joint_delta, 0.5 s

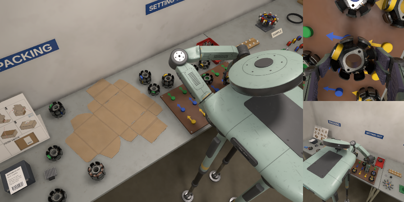R joints -10 109 77 129 68 88 -41, 413 -303 82, 1 0 -100, -98 -18 -1, 81. Torso joints 565. Base. Camera -113 639 1225, 48 -32 -82, -55 -83 0

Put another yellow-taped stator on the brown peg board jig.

R615500498531494486185491 T501 B500500500
